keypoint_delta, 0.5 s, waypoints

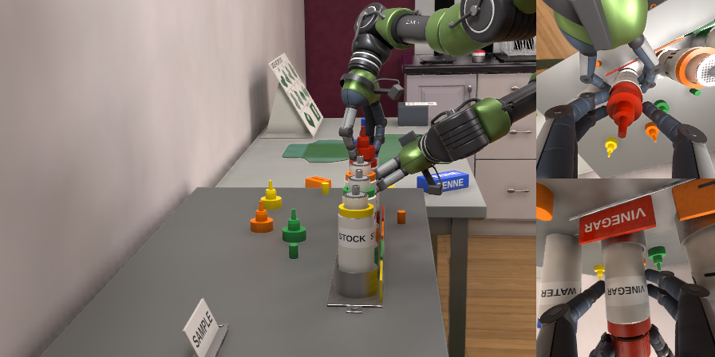R 180 387 1528, -79 53 31, -37 0 -93, 49, tips 0 -34 145, 12 33 146, -12 33 146. L 171 316 1530, 2 100 3, -63 4 -77, 43, tips 0 30 145, 12 -30 147, -12 -29 146. Base. Camera 483, -1 23 97, 100 3 0

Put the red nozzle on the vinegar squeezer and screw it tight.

R504500513482499465505499488t500512497i500489498m500489498 L498500502502500528503501467t500489497i500509498m500508499 B500500500
